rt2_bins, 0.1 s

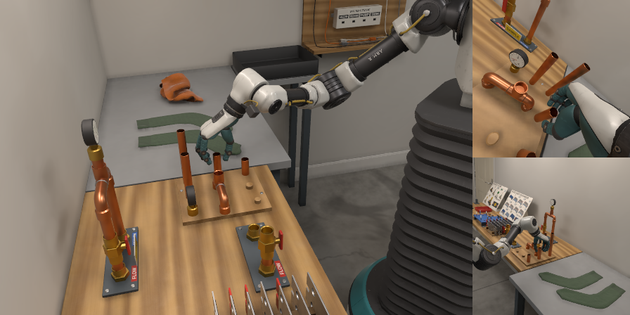R 501 -532 880, -1 0 -100, 81 -58 -1, 32, tips 15 25 124, 21 71 125, 4 71 125, -13 71 121, -28 74 110. Base. Camera 1144 163 1447, -62 -60 -52, -68 74 -4

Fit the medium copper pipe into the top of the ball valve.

0 128 128 124 128 128 128 184 128 131 128 128 127 128 128 127 128 128 128 128 128 128 128 128 128 128
